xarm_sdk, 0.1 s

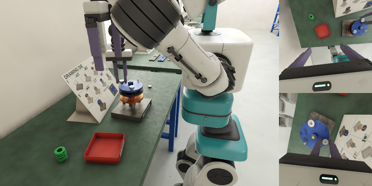R 468 -59 1022, 0 0 -100, 98 21 0, 33. L 366 238 1236, 0 0 -100, 0 -100 0, 128. Base. Camera 112 724 1394, 28 -84 -47, -96 -29 -5
right.set_servo_cartesian([468.1, -59.0, 1021.7, 179.8, 0.1, 102.1])
right.set_gripper_position(217)
left.set_servo_cartesian([366.5, 238.2, 1235.8, 180.0, 0.2, 0.2])
left.set_gripper_position(850)
base.move(0.0, 0.0, 0.0)

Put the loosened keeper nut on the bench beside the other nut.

right.set_servo_cartesian([468.1, -59.0, 1021.7, 179.8, 0.1, 96.1])
right.set_gripper_position(0)
left.set_servo_cartesian([366.3, 238.2, 1235.7, 180.0, 0.1, 0.2])
